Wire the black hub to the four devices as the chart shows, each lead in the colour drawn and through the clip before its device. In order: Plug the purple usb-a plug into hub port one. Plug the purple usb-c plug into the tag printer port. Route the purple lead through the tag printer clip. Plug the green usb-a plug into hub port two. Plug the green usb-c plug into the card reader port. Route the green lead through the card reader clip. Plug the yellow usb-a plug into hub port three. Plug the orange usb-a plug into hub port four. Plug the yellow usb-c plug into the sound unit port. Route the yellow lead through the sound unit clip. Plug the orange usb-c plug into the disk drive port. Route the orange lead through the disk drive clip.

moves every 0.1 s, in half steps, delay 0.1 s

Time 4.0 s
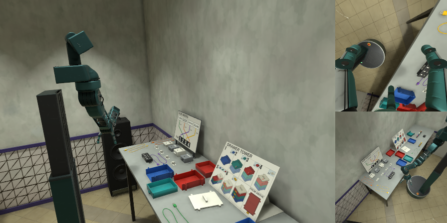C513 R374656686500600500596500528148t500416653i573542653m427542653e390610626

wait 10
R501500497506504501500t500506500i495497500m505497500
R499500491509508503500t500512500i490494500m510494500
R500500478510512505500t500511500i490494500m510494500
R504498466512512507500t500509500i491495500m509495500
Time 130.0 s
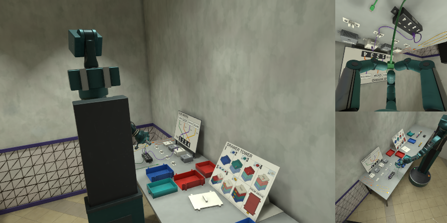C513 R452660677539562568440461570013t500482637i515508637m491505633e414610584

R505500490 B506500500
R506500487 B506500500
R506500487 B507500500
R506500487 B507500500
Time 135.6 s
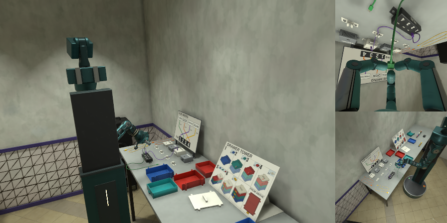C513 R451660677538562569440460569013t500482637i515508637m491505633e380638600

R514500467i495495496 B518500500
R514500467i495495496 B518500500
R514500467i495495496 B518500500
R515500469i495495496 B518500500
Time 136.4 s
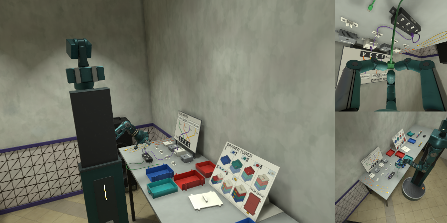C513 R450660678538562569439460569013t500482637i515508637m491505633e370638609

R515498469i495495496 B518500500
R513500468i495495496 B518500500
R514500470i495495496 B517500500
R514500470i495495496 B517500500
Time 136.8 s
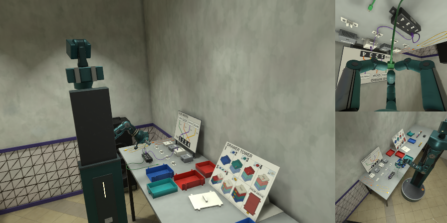C513 R450660678538562569439460569013t500482637i515508637m491505633e365638615

R514500470i495495496 B517500500
R513500468i495495496 B517500500
R514500470i495494496 B517500500
R514500470i495494496 B516500500
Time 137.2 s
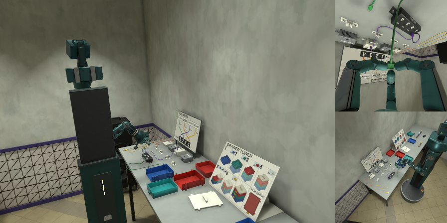C513 R450660678538562569439460569013t500482637i515508637m491505633e361638622

R515500471i495494496 B516500501
R515500471i495494496 B516500501
R512500471i495494496 B516500500
R512500471i495494496 B516500500
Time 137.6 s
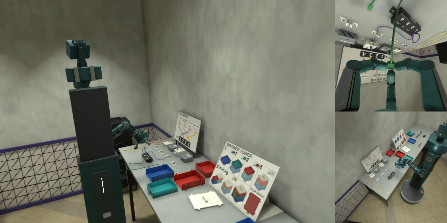C513 R450660678538562569439460569013t500482637i515508637m491505633e359638629

R513500472i495494496 B516500500
R511500473i495494496 B515500500
R511500473i495495496 B515500500
R513500472i495495496 B515500500
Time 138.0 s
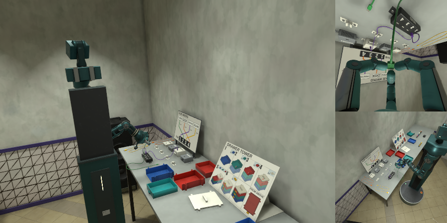C513 R450660678538562569439460569013t500482637i515508637m491505633e356638635

R513498472i495495496 B515500500
R511498473i495495496 B514500500
R512500475i495495496 B514500500
R512502475i495494496 B514500500
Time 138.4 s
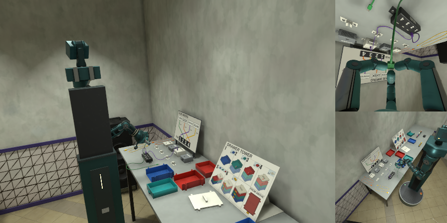C513 R450660678538562569439461569013t500482637i515508637m491505633e355638642

R511500473i495494496 B514500501
R511500476i495494496 B513500501
R509500477i495495496 B513500500
R511500476i495495496 B513500500
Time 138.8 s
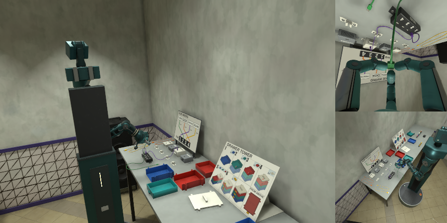C513 R450660678538562569439460569013t500482637i515508637m491505633e355638647

R511500476i495495496 B513500500
R510500479i495494496 B512500500
R509500480i495494496 B512500500
R509500480i495494496 B511500500
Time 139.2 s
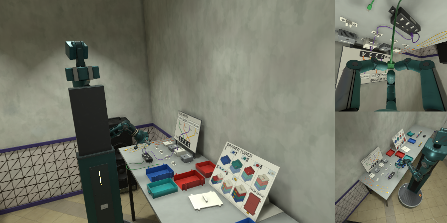C513 R450660678538562569439460569013t500482637i515508637m491505633e355638652

R510498479i495494496 B511500500
R510498479i495494496 B511500500
R509500480i495494496 B511500500
R508502483i495494496 B510500500
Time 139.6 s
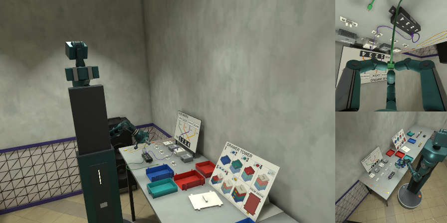C513 R450660678538562569439460569013t500482637i515508637m491505633e355638656

R508500483i495494496 B510500500
R507500481i495494496 B510500500
R507500481i495494496 B509500500
R507500486i495494496 B508500500
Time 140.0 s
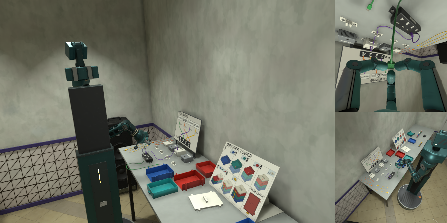C513 R450660678538562569439461569013t500482637i515508637m491505633e355638659

R507500486i495494496 B508500500
R506500484i495494496 B508500500
R505500485i495494496 B508500500
R506498487i495494496 B508500500
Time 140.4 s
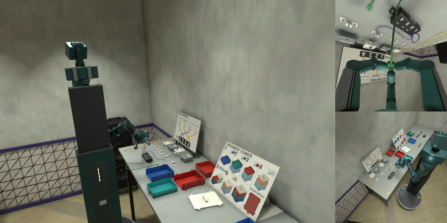C513 R450660678538562569439461569013t500482637i515508637m491505633e355637662

R507498488i495494496 B507500500
R505500490i495494496 B506500500
R504502488i495494496 B506500501
R506500487i495494496 B506500501
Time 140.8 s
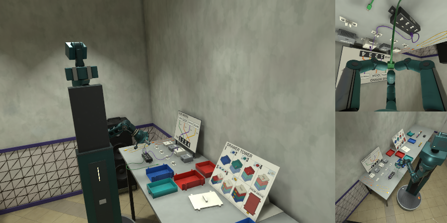C513 R450660678538562569439461569013t500482637i515508637m491505633e356637664

R505500490i495494496 B506500500
R503500493i495494496 B505500500
R503498493i495494496 B505500500
R505498492i495494496 B504500500
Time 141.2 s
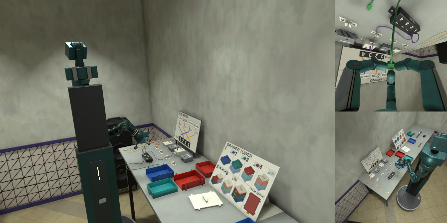C513 R450660679538562569439461569013t500482637i515508637m491505633e356637666

R505500492i495494496 B504500500
R503500493i495494496 B503500500
R501500494i495494496 B503500500
R501500494i495494496
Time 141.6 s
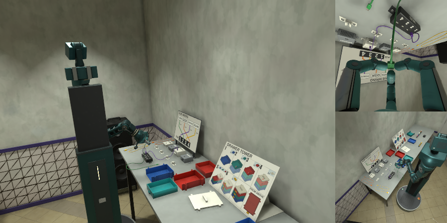C513 R450660679538562569439461569013t500482637i515508637m491505633e356637667

Ri495494496 B502500500
R501500497i495494496
R501500497i495494496 B502500500
R502500499i495494496
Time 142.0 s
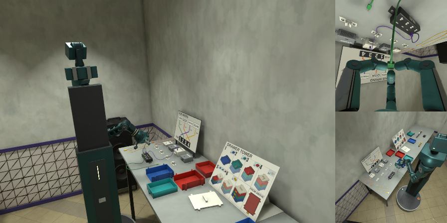C513 R450660678538562569439461569013t500482637i515508637m491505633e356637667

R502500499i495494496
R503500498i495494496
R507500496500502500500i495494496 B500500499
R507500493i495494496
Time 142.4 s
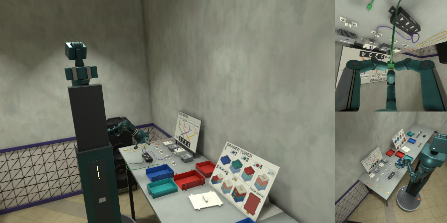C513 R450660678538562569439461569013t500482637i515508637m491505633e356637667

Ri495494496 B500500498
R502500499i495494496 B500500497
R499500503i495494496 B500500495
Ri495494496 B500500495
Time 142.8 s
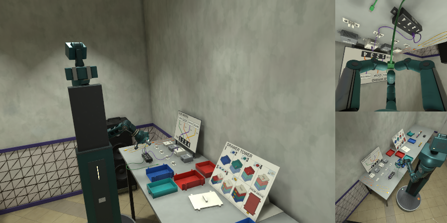C513 R451660677539562568440461570013t500482637i515508637m491505633e357637667

R499500506i496494496 B500500495
R498500508500498500500i496494496 B500500494
R498500508i495494496 B500500493
R498500508500498500500i495494496 B500500493
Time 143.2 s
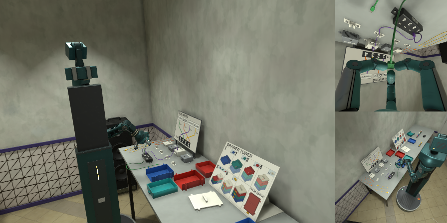C513 R452660676540562568441461570013t500482637i515509637m491505633e357637667

R498500508500496500500i495494496 B500500492
R497498509500496500500i495494496 B500500491
R498498511500496500500i496494496 B500500490
R498500511i496494496 B500500490
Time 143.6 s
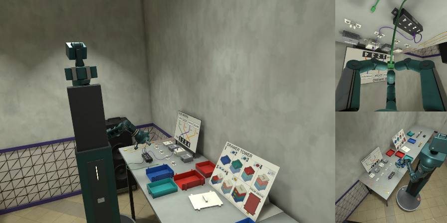C513 R452660676540562568441461570013t500482637i515508637m491505633e358637667

R497500514500496500500i496494496 B500500490
R497500514500496500500i495494496 B500500489
R497500514500496500500i495494496 B500500488
R496500517500496500500i495494496 B500500487
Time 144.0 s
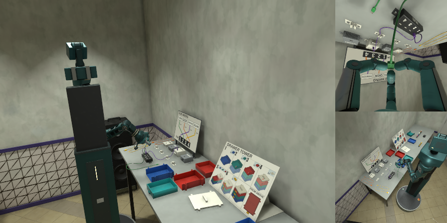C513 R452660676540562568441461571013t500482637i515508637m491505633e358637667

R496500517500494500500i496494496 B500500487
R496500517500494500500i496494496 B500500486
R496500519502494499500i496494496 B500500485
R494500520502494499500i496494496 B500500485
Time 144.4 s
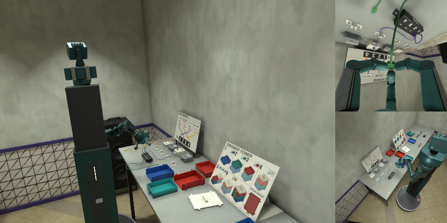C513 R452660675540562568441461571013t500482637i515509637m491505633e358637668

R494500520500494500500i496494496 B500500485
R495500522500494500500i496494496 B500500484
R495500522500494500500i496494496 B500500483
R495500522500494500500i496494496 B500500482
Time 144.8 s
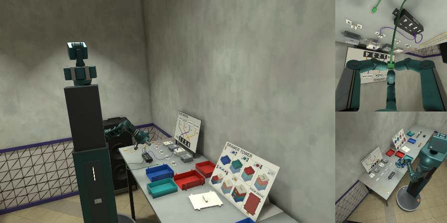C513 R452660675541561568441461571013t500482637i515509637m491505633e358637668

R495500522500494500500i496494496 B500500482
R495498525500494500500i496494496 B500500481
R495498525500492500500i496494496 B500500481
R496500527500492500500i496494496 B500500481
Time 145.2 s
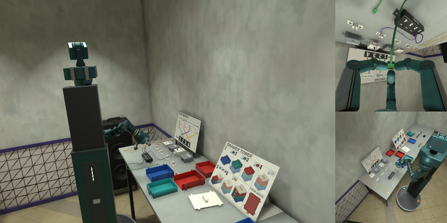C513 R452660675541562567442461572013t500482637i515509637m491505633e358637669

R494500528500492500500i496494496 B500500481
R494500528500492500500i496494496 B500500480
R494500528500492500500i496494496 B500500479
R493500526501492502500i496494496 B500500478
